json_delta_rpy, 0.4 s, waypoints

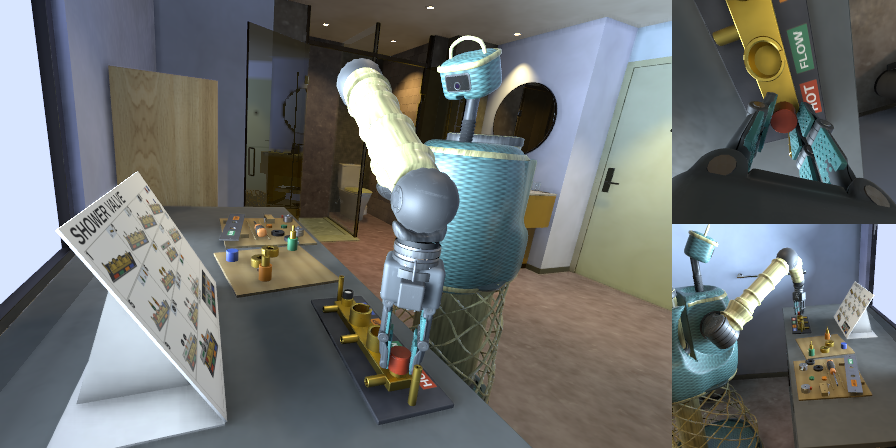R 780 223 62, 0 0 -100, -44 90 0, 29. Base. Camera 1194 411 364, -75 -61 -25, -65 76 9

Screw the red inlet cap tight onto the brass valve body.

{"arm": {"position": {"x": 0.3, "y": -0.5, "z": -0.7}, "rotation": {"roll": -0.5, "pitch": -0.1, "yaw": 27.8}, "grip": 0.40}}
